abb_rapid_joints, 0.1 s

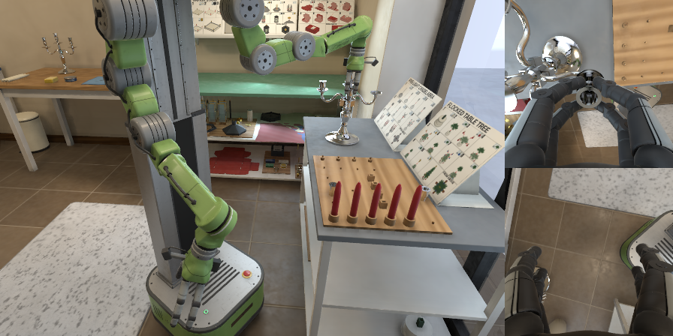R joints 8 -26 52 48 127 100 7, 341 -328 712, -20 -34 -92, -75 66 -8, 126, tips 18 -74 147, 18 74 147, -18 74 147, -18 -74 147. L joints 69 21 67 17 45 -131 93, 268 703 1016, -3 3 -100, 42 -91 -4, 9, tips 19 12 147, 18 -13 147, -18 -13 147, -18 13 147. Torso joints 765. Base. Camera 810 -601 1379, -57 66 -49, 76 65 -1
T_ROB_R: MoveAbsJ [8.4,-25.9,51.5,47.9,127.4,100.3,7.1], vmax, fine, tool0;
T_ROB_R: g_MoveTo 126.1;
T_ROB_R: Set_thumb [18.4,-73.9,146.7];
T_ROB_R: Set_index [18.4,73.8,146.7];
T_ROB_R: Set_middle [-18.4,73.7,146.7];
T_ROB_R: Set_ring [-18.4,-73.7,146.7];
T_ROB_L: MoveAbsJ [68.6,20.7,67.0,17.4,45.2,-131.1,93.4], vmax, fine, tool0;
T_ROB_L: g_MoveTo 9.3;
T_ROB_L: Set_thumb [19.0,12.4,147.0];
T_ROB_L: Set_index [18.4,-12.9,147.0];
T_ROB_L: Set_middle [-18.4,-13.3,147.0];
T_ROB_L: Set_ring [-18.4,12.9,147.1];
Set_torso [764.6];
Set_base [0.0,0.0,0.0];

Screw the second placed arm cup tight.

T_ROB_R: Set_thumb [18.4,-73.8,146.7];
T_ROB_R: Set_index [18.4,73.6,146.7];
T_ROB_R: Set_middle [-18.4,73.6,146.7];
T_ROB_R: Set_ring [-18.4,-73.6,146.7];
T_ROB_L: MoveAbsJ [68.5,21.1,64.0,21.5,47.2,-134.2,67.2], vmax, fine, tool0;
T_ROB_L: g_MoveTo 0.0;
T_ROB_L: Set_thumb [17.9,-1.2,140.4];
T_ROB_L: Set_index [18.4,5.2,137.9];
T_ROB_L: Set_middle [-18.4,5.8,137.9];
T_ROB_L: Set_ring [-18.4,-5.3,138.0];
Set_base [0.1,-0.1,0.0];
